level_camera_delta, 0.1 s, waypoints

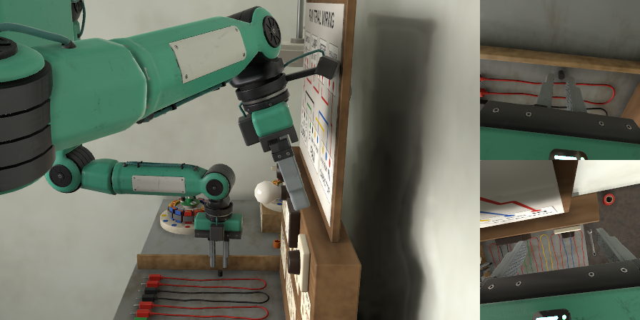R 79 244 679, 35 94 0, -1 0 -100, 110. L -46 614 1139, 0 100 1, 100 0 -8, 20. Base. Camera 653, 0 30 96, 100 -1 0

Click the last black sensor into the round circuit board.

R500500500500500501500 L501502498500500501500 B500500500
